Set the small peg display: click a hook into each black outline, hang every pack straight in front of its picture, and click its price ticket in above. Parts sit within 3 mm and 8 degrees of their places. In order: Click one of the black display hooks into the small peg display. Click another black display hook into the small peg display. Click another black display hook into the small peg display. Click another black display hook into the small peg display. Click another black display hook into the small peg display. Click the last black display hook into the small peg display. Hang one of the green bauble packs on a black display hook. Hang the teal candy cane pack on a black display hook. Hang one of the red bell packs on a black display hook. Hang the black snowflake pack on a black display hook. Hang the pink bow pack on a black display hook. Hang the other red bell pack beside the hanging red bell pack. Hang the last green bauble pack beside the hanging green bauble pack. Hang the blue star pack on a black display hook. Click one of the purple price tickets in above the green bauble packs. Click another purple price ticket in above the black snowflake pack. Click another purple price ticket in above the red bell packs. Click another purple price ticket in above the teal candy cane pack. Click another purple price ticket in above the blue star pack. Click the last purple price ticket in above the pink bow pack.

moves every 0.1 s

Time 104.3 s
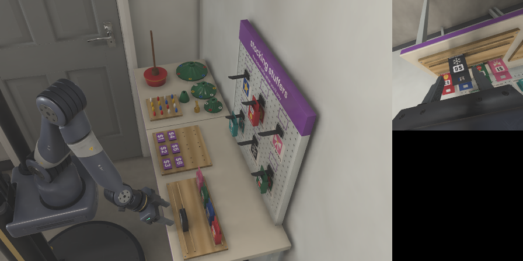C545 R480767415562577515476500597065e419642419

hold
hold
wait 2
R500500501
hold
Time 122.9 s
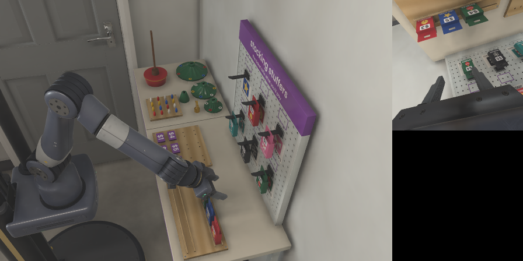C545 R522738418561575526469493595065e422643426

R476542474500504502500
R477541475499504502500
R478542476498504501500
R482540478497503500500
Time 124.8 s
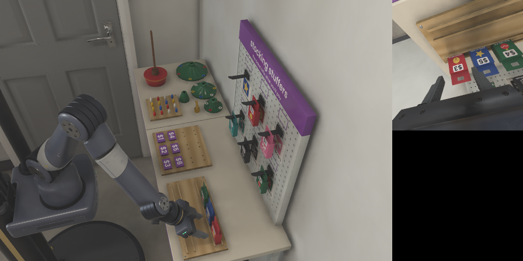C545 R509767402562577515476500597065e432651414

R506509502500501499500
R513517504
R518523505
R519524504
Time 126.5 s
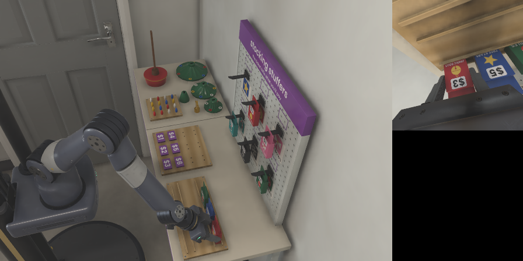C545 R520780405562577514477501597055e444662414

R499476500
R500466502501500499500
R500457505
R500453508502500499500
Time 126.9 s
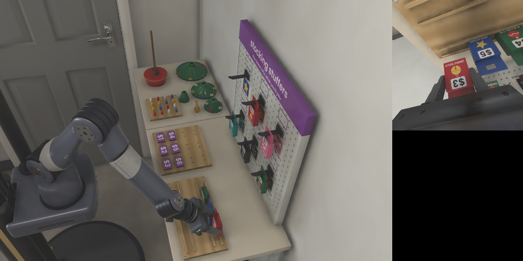C545 R520770406563576515477500597055e437654417

R501451515502500498500
R502452521502499498500
R503453527502498498500
R504457530502497499500
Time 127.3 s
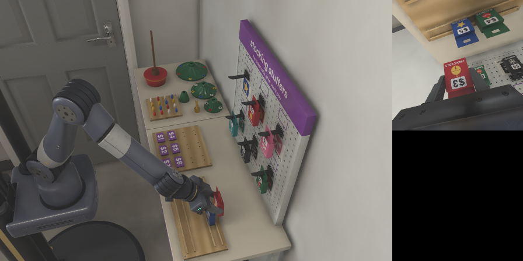C545 R521746414565574517476498597055e426645424

R504459535501497499500
R505461538500496499500
R505464539500496499500
R505465541501496499500
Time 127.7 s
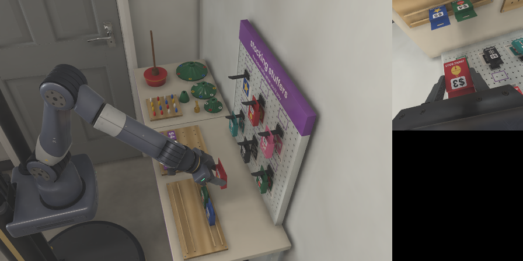C545 R524730430565573521471498596055e417639432

R505467542501496499500
R506470543500496499500
R507472545500497499500
R508473545500497500500
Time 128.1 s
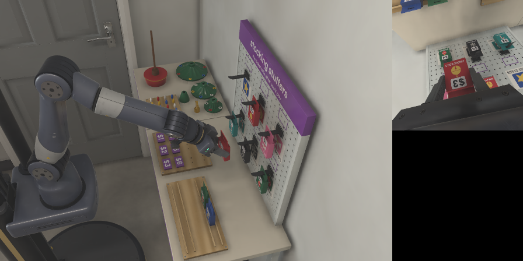C545 R527716449564572525466498594055e413637438

R509476544
R510479544499500501500
R511485542499503502500
R511491536499505502500
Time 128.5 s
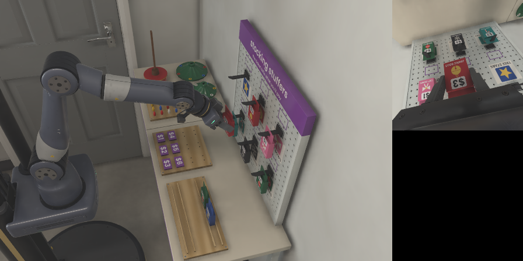C545 R531708466563574524465499594055e415638444

R512497527498507502500
R512500517498507502500
R510502509500505501500
R506502503500503500500
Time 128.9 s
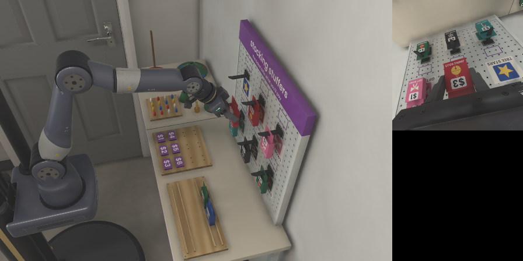C545 R537708477563576516475500597055e420641449

R503500500
hold
hold
hold
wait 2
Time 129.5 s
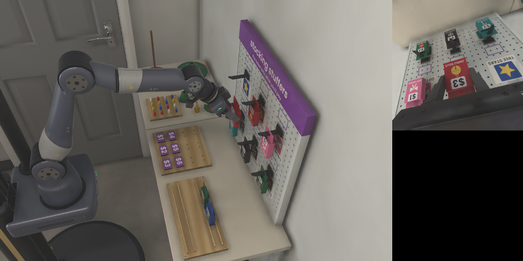C545 R537708478563576515476501597055e421642449

R498499498
hold
R499499498
hold
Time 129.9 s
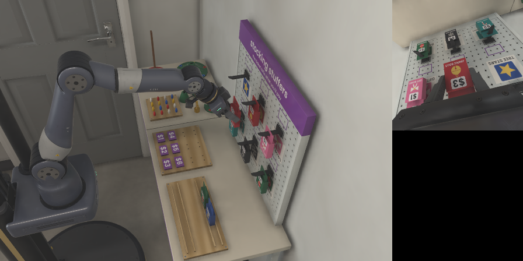C545 R537708477563576515476501597055e421641449

hold
R506500500500500501500
R514500501
R519503503
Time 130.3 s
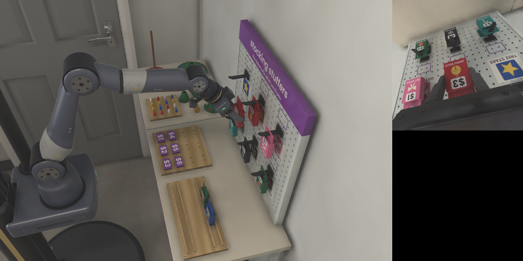C545 R541708478562577515476501597055e424643450

R519504504
R516503504
R511501503
R507500501
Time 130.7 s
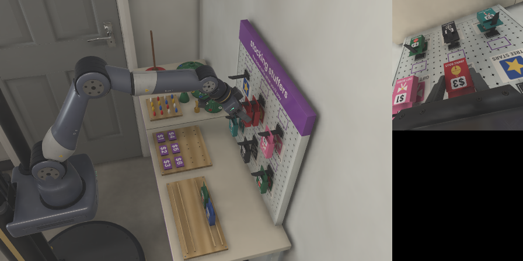C545 R548710479562577515476501597055e431647451

R504500500
R502500500
R501500500
hold
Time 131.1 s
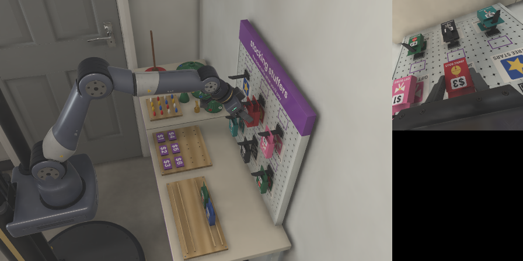C545 R549710480562577515476501597055e432648452

hold
hold
R499500499501499500517
hold
R499500499500500500500
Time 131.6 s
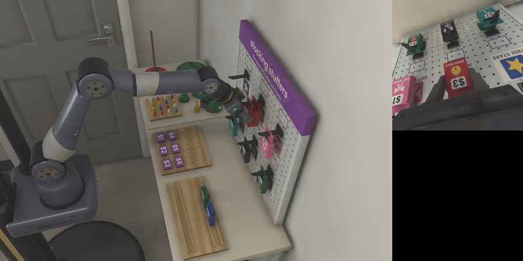C545 R549710480562577516475500597055e432648452

hold
hold
hold
hold
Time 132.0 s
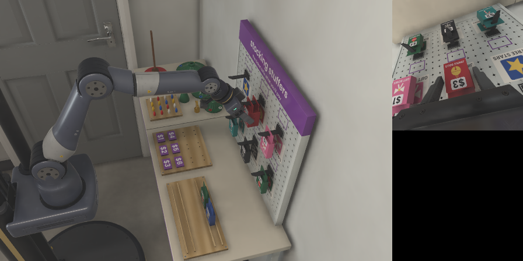C545 R549710480562577515476500597072e432648452

hold
R497497499
R494494498
R487490496
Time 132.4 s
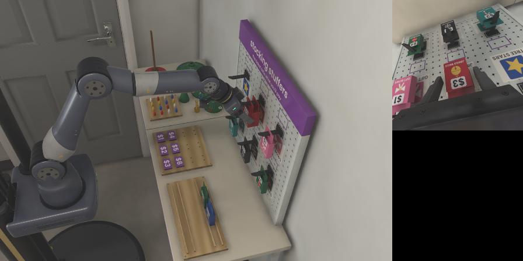C545 R549710480562577515476500597072e431648451

R478486493
R471491489498501498493
R467500485496502495500
R466512481495503494500
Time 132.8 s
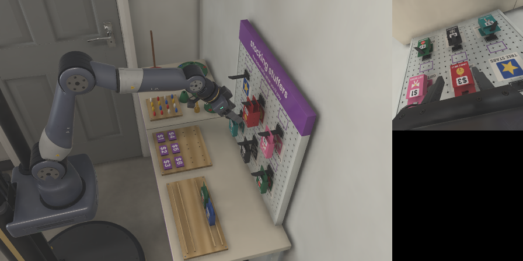C545 R537707475565575512477504597065e419641449

R470522477494502495500
R473530475494502496500
R473535474495501498500
R474536475496501500500
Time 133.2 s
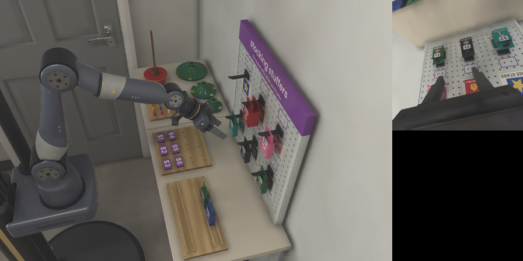C545 R525719465570571505480513597065e411637446

R475538474496501501500
R476539474497501502500
R477538475498500502500
R477538475499500503500
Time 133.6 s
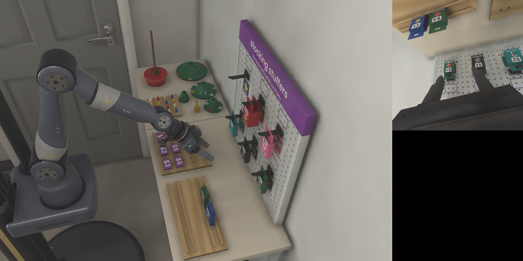C545 R514736454569573501480517597065e411637444

R477540475500501504500
R479540476502501503500
R480541477503500503500
R482541479505499503500
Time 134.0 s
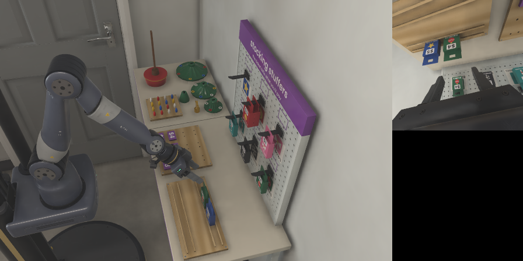C545 R505753444565576503480514597065e418640441

R486538483507498502500
R489531489508498502500
R492521494507498501500
R496510498505499500500
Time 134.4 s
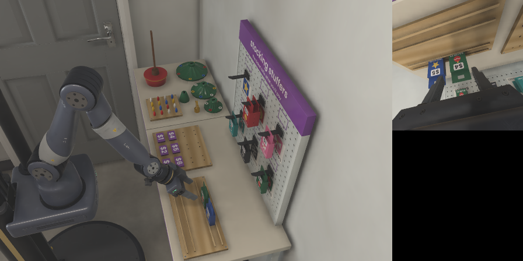C545 R500767439563577513477503597065e428645435

R498503500
R499500500
hold
hold
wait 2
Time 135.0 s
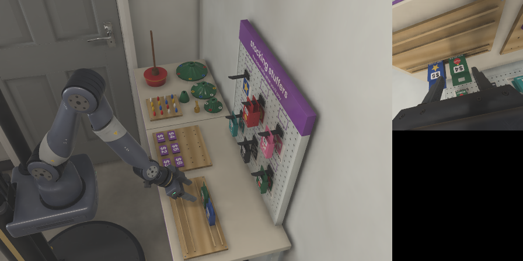C545 R500768439563576515477501597065e429646434

R501500500
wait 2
R499499500
hold
R500500500
R503503501
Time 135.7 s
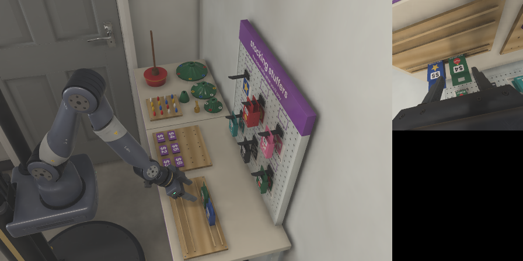C545 R500768439563576515477501597065e430646434

R507508503500500501500
R513516504
R517521505
R518522505
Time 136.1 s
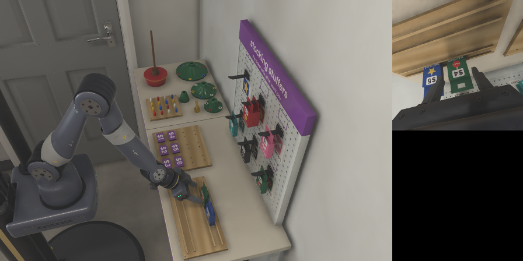C545 R505774441562577514477500597065e437651435

R516520504
R511514502
R506508501
hold
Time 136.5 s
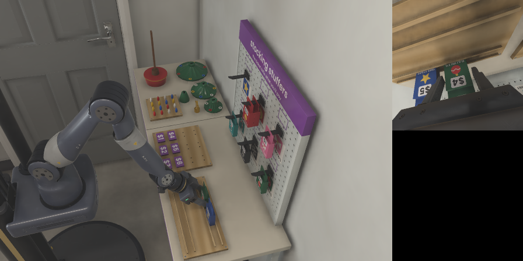C545 R511781442562577514477500597065e444657436

R500500500
hold
R499499500500499500488
hold
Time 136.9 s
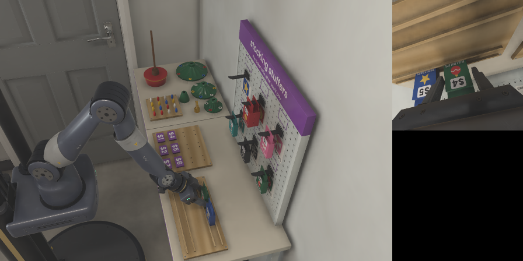C545 R511781442562577515477501597065e444657436

hold
hold
R500497500
R500492500
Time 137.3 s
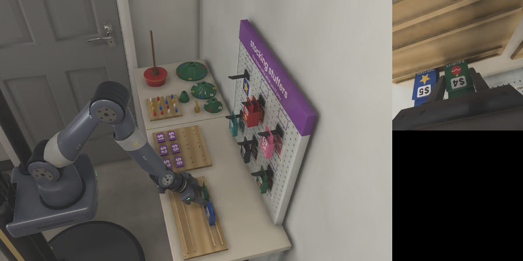C545 R511781442562577515476500597054e444657436

R500485500
R499477500
R500471499499501499500
R502469498497501497500
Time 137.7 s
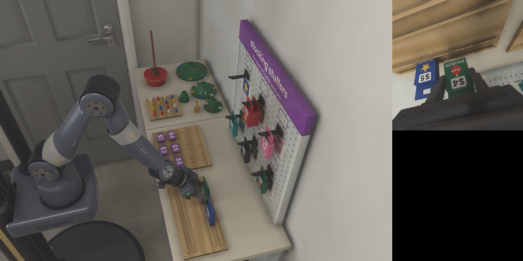C545 R511772442562577514476501597054e437651436

R506469497496502496500
R510470496494503496500
R514475495493503496500
R516480495494503497500
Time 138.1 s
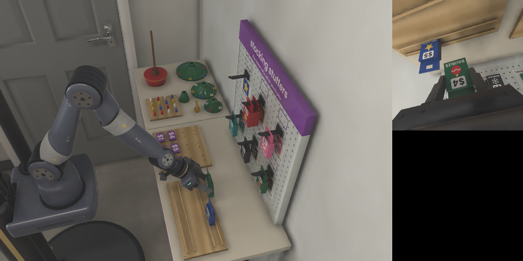C545 R515760441567574506480511597054e430646438

R518485495495503498500
R521488496496502499500
R524491496497502500500
R525495497499502501500
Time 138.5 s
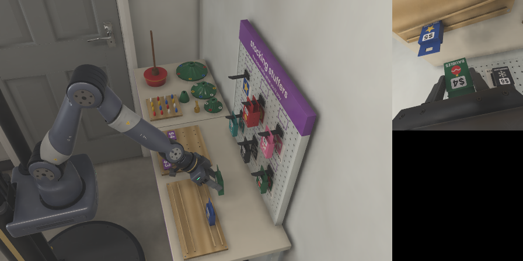C545 R523755439568573499483516597054e431646440

R525498498501501502500
R524500498503499503500
R525503499505498503500
R524506501506497503500
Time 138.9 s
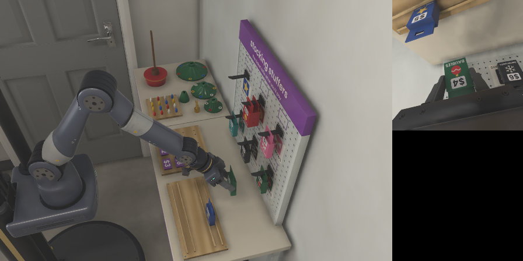C545 R536755438565576501483513598054e437651439

R522506503506496502500
R519505504507496501500
R515504504506496500500
R511502503505497500500
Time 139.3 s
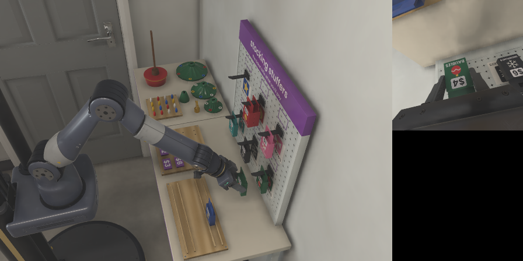C545 R544758440563577512477503597054e444657436

R507501502
R504500501
hold
hold
